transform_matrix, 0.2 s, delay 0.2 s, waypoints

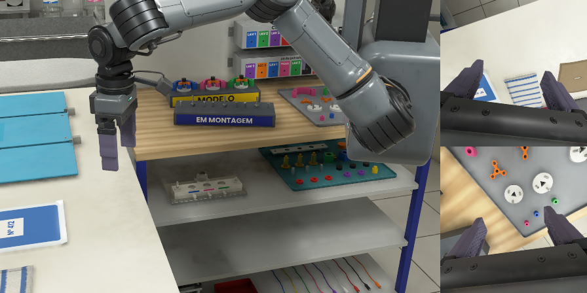R 161 -693 169, 0 0 -100, -100 -3 0, 94. L 529 414 306, 0 0 -100, 0 100 0, 94. Base. Camera 190 1344 770, 14 -90 -42, -99 -17 2
right matrix: 0.029 -1.000 -0.001 0.161 -1.000 -0.029 -0.001 -0.693 0.001 0.001 -1.000 0.169; gripper: 0.094
left matrix: -1.000 0.001 0.000 0.529 0.001 1.000 0.001 0.414 0.000 0.001 -1.000 0.306; gripper: 0.094
base: 0.000 0.000 0.000

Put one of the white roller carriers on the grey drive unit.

right matrix: 0.027 -1.000 -0.001 0.161 -1.000 -0.027 -0.001 -0.692 0.001 0.001 -1.000 0.135; gripper: 0.066
